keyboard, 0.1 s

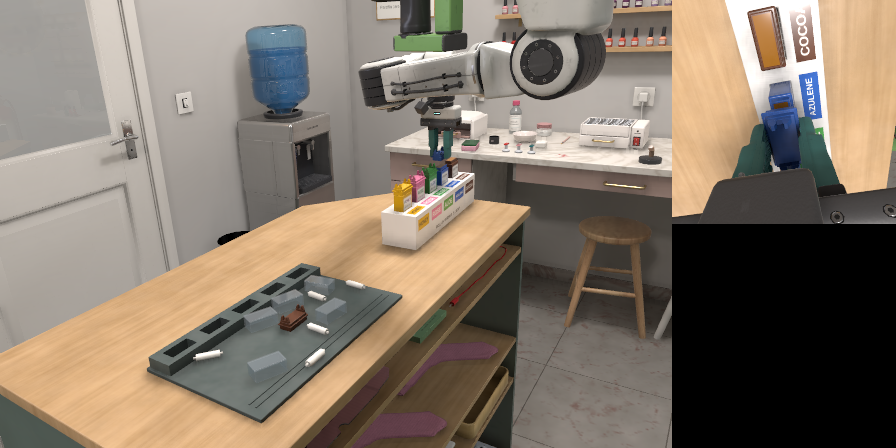R 256 361 1465, 0 100 0, 84 0 -54, 28. Base. Camera 531, -2 35 94, 100 6 0

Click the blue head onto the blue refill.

> f6 w1 x28
